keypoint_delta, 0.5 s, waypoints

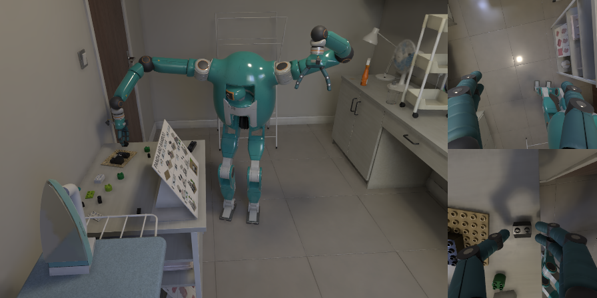R -587 839 1580, 1 100 0, 0 0 100, 42, tips 0 -30 145, 12 29 147, -12 29 147. L 415 466 1409, -4 98 -22, -98 0 20, 126, tips 0 75 145, 12 -74 147, -12 -74 147. Base. Camera 1618, 0 49 87, 100 1 0

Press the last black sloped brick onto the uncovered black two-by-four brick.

R500510499500501496500501505t500500500i500500499m500500500 L500500500
